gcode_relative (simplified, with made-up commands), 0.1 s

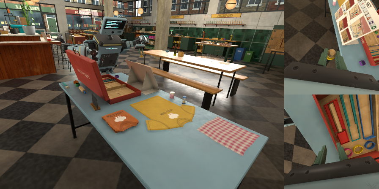R 391 -329 105, 1 0 -100, 99 -16 1, 33. L 514 238 290, 63 -22 -74, -33 -94 0, 25. Base. Camera 2017 -975 588, -70 58 -41, 63 78 4

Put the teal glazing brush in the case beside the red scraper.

T1 G91 G1 X-12.0 Y-10.9 Z2.1 A-0.1 B0.2 C-3.3 S36.0
T2 G91 G1 X0.0 Y0.0 Z0.0 A0.0 B0.0 C0.0 S11.0
